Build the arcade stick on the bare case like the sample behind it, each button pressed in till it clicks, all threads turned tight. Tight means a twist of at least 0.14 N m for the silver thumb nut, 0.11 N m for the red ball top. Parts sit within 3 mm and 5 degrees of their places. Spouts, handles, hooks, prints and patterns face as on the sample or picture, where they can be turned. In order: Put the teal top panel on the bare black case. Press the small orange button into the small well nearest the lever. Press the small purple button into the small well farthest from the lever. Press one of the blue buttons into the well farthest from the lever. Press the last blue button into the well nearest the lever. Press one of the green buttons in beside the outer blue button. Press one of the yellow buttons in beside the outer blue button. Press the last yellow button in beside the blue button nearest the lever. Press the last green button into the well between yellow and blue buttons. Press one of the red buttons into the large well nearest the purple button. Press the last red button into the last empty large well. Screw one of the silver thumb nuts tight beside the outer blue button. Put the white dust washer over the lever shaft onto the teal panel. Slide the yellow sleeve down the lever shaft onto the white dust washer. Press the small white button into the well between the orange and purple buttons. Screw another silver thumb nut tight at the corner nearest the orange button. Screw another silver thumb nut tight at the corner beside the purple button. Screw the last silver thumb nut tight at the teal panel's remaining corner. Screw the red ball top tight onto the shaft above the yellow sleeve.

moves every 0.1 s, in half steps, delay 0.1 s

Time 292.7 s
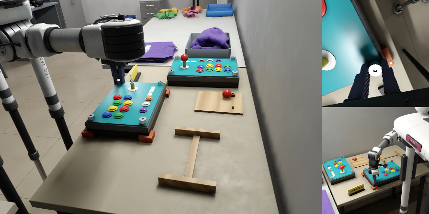C532 R448607475500600500414500550021e476539389

R500500500500610497500
R500500500500610497500e501506501
R500500500501612499500
R500500500501612499500
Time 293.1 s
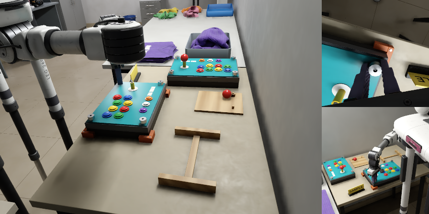C532 R448607475500600500479500598021e476541389

R500500500501610499500
R500500500501610499500e501510499
R500500500501612499500
R500502500501612499500
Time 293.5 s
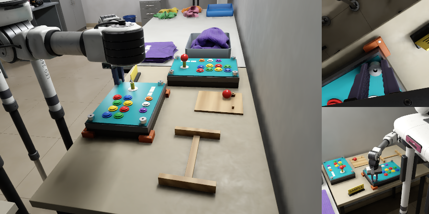C532 R448607475500600500558500581021e476543389

R500502500501610499500
R500502500501610499500e499510501
R500502500500612497500
R500502500500612497500e500514503
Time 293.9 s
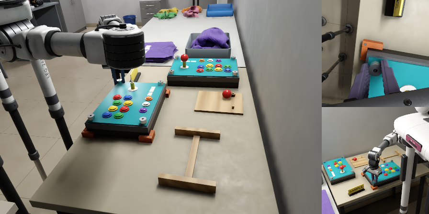C532 R448607475499600500599501512021e476544389

R500502500500612497500
R500502500500612497500
R500502500500612497500
R500500500501610499500
